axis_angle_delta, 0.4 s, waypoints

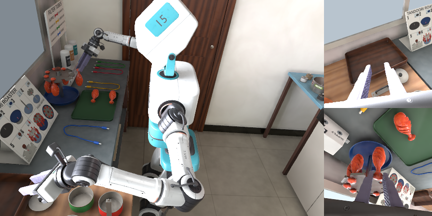R 602 -451 1027, 44 45 -78, -68 73 3, 25. L 494 517 1127, 76 -24 -60, -30 -95 0, 35. Base. Camera 161 998 1793, -7 -81 -58, -100 1 10

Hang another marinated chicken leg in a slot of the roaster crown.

right position: 3.0 -0.5 0.1; rotation: -0.21 0.04 -0.98 4.9; gripper: 2.2
left position: 0.0 0.0 0.0
base: 0.0 0.0 0.0
